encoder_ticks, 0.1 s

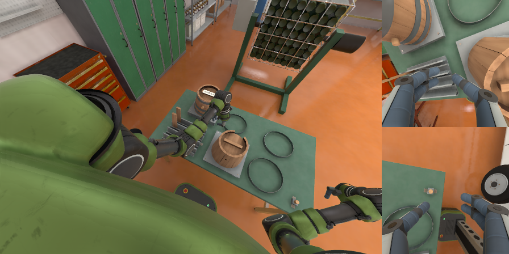R joints 43 13 99 15 -92 120, 427 -575 264, -23 -26 -94, -93 -24 30, 59, tips 0 -39 145, 12 37 146, -12 37 146. L joints -10 26 77 25 -108 83, 613 119 241, 10 24 -97, -39 -88 -26, 23, tips 0 21 145, 12 -19 146, -12 -20 147. Torso joints 784. Base. Camera 93 32 1003, 44 25 -86, 50 -87 0
2540,2200,3176,2213,1002,3414,59,0,-39,145,12,37,146,-12,37,146,1937,2347,2919,2336,824,2990,23,0,21,145,12,-19,146,-12,-20,147,784,0,0,2048

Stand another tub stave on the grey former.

2541,2201,3175,2213,1002,3413,59,0,-39,145,12,38,146,-12,38,146,2031,2299,2991,2323,893,3208,23,0,20,145,12,-19,146,-12,-20,147,784,0,0,2048
